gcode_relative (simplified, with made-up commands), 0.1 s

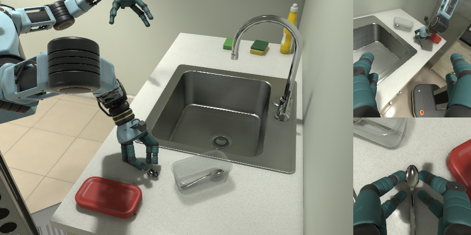R 345 -376 944, 16 -57 -81, -96 -27 0, 17, tips 19 -17 131, 19 17 131, -19 17 131, -19 -17 131. L 497 55 1196, -18 -87 -46, -97 8 24, 112, tips 19 66 131, 19 -66 131, -19 -66 131, -19 66 131. Camera 118 -992 1626, 37 69 -62, 88 -47 -1

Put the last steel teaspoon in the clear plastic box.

T1 G91 G1 X0.0 Y-0.3 Z-2.4 A0.0 B0.0 C0.0 S17.0
